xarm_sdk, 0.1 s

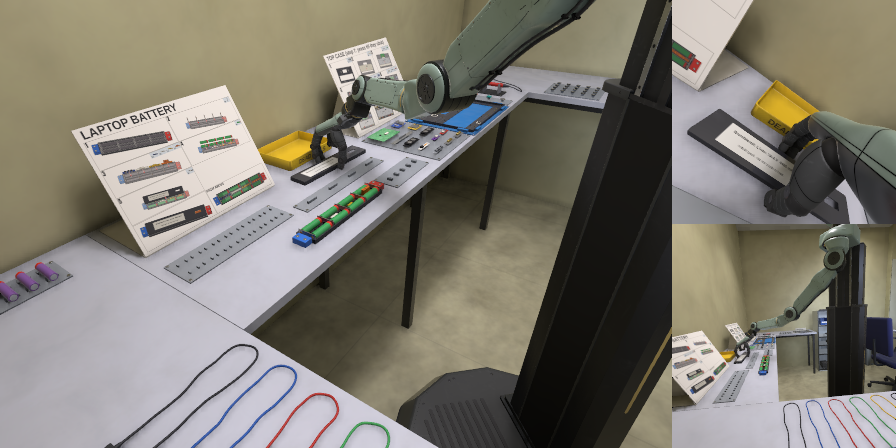R 338 -676 780, 0 1 -100, 65 -76 0, 63, tips 20 15 149, 31 97 150, 9 98 150, -13 48 80. Base. Camera 509 555 1334, -13 -84 -54, -99 16 -2
arm.set_servo_cartesian([337.9, -675.9, 779.6, -179.8, -0.3, 40.8])
arm.set_gripper_position(468)
arm.move_thumb(19.6, 15.0, 149.0)
arm.move_index(30.8, 97.4, 150.0)
arm.move_middle(8.5, 97.7, 149.7)
arm.move_ring(-13.4, 48.2, 79.6)
base.move(0.0, 0.0, 0.0)

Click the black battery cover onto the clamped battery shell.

arm.set_servo_cartesian([338.4, -677.1, 778.0, -179.7, -0.3, 40.8])
arm.move_thumb(19.7, 14.8, 149.0)
arm.move_index(30.7, 97.3, 150.0)
arm.move_middle(8.7, 97.2, 149.8)
arm.move_ring(-13.4, 48.2, 79.0)
